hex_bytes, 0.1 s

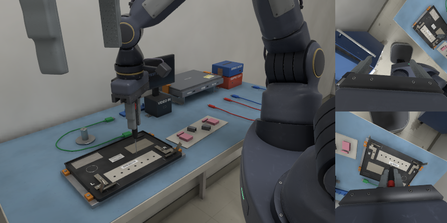R -92 290 594, -1 100 1, -32 0 -95, 15. L -81 44 268, 0 100 0, 21 0 98, 110. Base. Camera 435, -1 40 92, 100 2 0

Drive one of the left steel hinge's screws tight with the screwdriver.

7C48367FE7FC7FF523FFF800800800800800800000800800800
